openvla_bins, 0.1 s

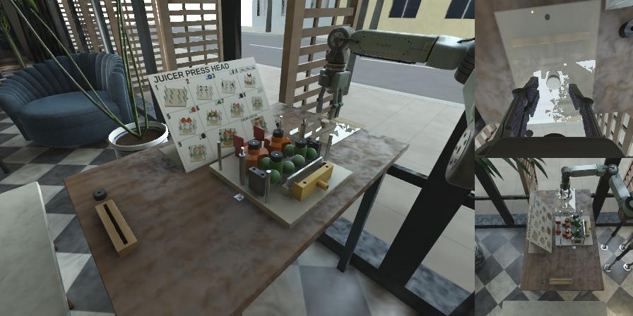R 338 -178 878, 1 84 54, -55 -44 71, 54. Base. Camera 422, -1 -84 -54

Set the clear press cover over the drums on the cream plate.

128 129 129 128 128 128 116 128 128 128
